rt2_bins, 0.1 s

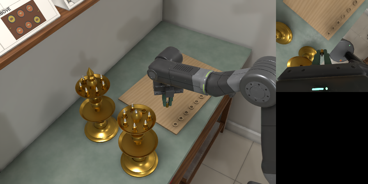R 540 -241 1016, 0 0 -100, -91 -42 0, 12. Base. Camera 346 550 1912, 26 -65 -72, -94 -34 -4

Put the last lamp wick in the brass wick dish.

0 132 136 145 128 128 125 255 128 128 128
